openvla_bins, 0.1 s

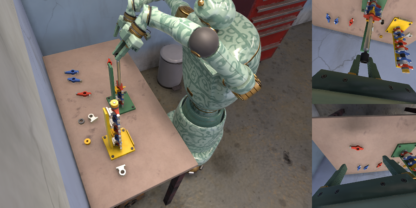R -197 -360 1308, -41 74 53, 62 66 -43, 106. L -165 -206 981, -66 65 37, 44 74 -50, 22. Base. Camera 1018, 8 -60 -80

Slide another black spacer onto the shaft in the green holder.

128 128 128 128 128 128 246 128 133 135 128 128 128 0 128 128 128
